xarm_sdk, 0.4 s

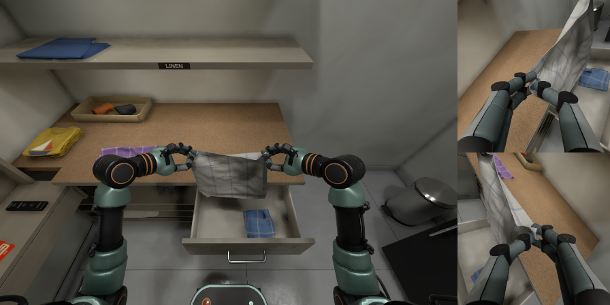R 517 -130 1022, 64 57 -51, 77 -48 43, 0, tips 0 -2 145, 12 4 148, -12 1 146. L 517 128 1022, 65 -57 -51, -76 -48 -43, 0, tips 0 3 145, 12 -3 147, -12 -1 147. Base. Head 0 48. Camera 131 0 1465, 67 0 -74, 0 -100 0
right.set_servo_cartesian([516.7, -129.8, 1021.9, 139.7, -48.0, 90.3])
right.set_gripper_position(0)
right.move_thumb(0.0, -2.4, 144.9)
right.move_index(11.5, 3.7, 148.0)
right.move_middle(-11.5, 1.4, 146.0)
left.set_servo_cartesian([517.3, 127.8, 1022.4, -139.6, -47.8, -90.2])
left.set_gripper_position(0)
left.move_thumb(0.0, 3.1, 145.2)
left.move_index(11.5, -3.4, 147.4)
left.move_middle(-11.5, -1.3, 147.0)
base.move(0.0, 0.0, 0.0)
head.move(0.0, 48.0)

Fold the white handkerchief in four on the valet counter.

right.set_servo_cartesian([518.5, -132.0, 1025.8, 139.6, -48.0, 90.4])
right.move_thumb(0.0, 21.7, 129.4)
right.move_index(11.5, -19.9, 135.3)
right.move_middle(-11.5, -16.3, 136.1)
left.set_servo_cartesian([518.4, 129.7, 1026.4, -139.7, -47.9, -90.0])
left.move_thumb(0.0, -21.5, 129.1)
left.move_index(11.5, 18.1, 135.4)
left.move_middle(-11.5, 19.3, 135.2)
base.move(0.0, 0.1, 0.0)
